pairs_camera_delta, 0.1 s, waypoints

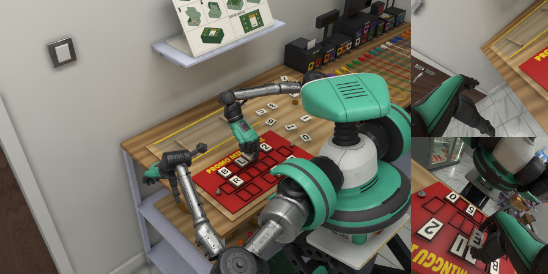R 160 57 1509, 5 79 62, 63 45 -63, 24, tips 15 20 124, 15 73 125, 6 45 63, -10 42 56, -22 42 51. L -123 162 1289, 5 79 61, 64 45 -63, 96, tips 15 12 123, 21 -106 124, 4 -106 125, -13 -107 122, -28 -104 102. Base. Camera 1898, -5 -79 -62

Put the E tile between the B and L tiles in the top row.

R: position x=-51 y=+19 z=-5 rotation rx=-0.1 ry=-1.0 rz=-0.3 grip=-15 thumb thumb_x=+1 thumb_y=+13 thumb_z=-3 index index_x=+1 index_y=-14 index_z=-3 middle middle_x=+0 middle_y=+0 middle_z=+0 ring ring_x=+1 ring_y=-1 ring_z=+1 little little_x=+1 little_y=-1 little_z=+1 | L: position x=+1 y=+0 z=+0 rotation rx=+0.4 ry=-0.3 rz=-0.3 | base forward=+0 left=+0 turn_left=+0.0
